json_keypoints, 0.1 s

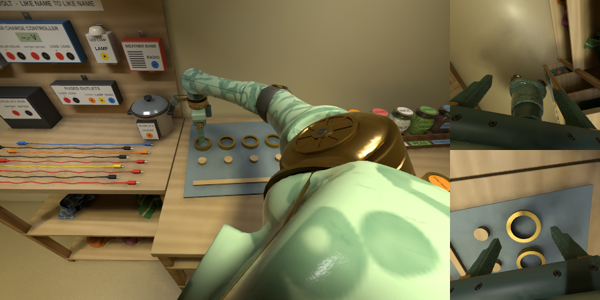R 479 -548 80, -1 -1 -100, 60 -80 0, 88. L 570 149 186, -3 0 -100, 0 -100 0, 110. Base. Head -59 45. Camera 87 -70 582, 36 -61 -70, -86 -51 0
{"right": {"points": [480.4, -546.8, 200.0, 447.0, -504.8, 79.9, 511.1, -591.3, 80.1]}, "left": {"points": [573.8, 148.9, 305.8, 569.9, 84.2, 185.7, 570.0, 214.2, 186.0]}, "base": [0.0, 0.0, 0.000], "head": [-1.035, 0.779]}

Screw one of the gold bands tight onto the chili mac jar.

{"right": {"points": [480.1, -545.8, 184.5, 446.9, -503.8, 64.4, 510.9, -590.3, 64.6]}, "left": {"points": [573.9, 148.8, 305.8, 570.0, 84.1, 185.7, 570.0, 214.1, 186.0]}, "base": [0.1, 0.1, 0.000]}
